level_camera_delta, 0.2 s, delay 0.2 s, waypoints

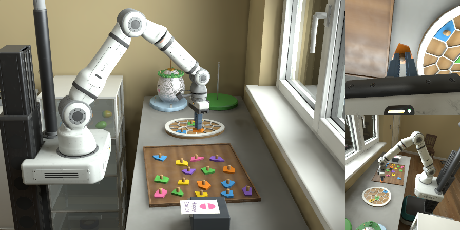R 114 724 1793, 0 100 -1, -36 1 93, 11. Camera 809, 0 35 94, 100 0 0

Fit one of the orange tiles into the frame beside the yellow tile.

R540500610501404501489
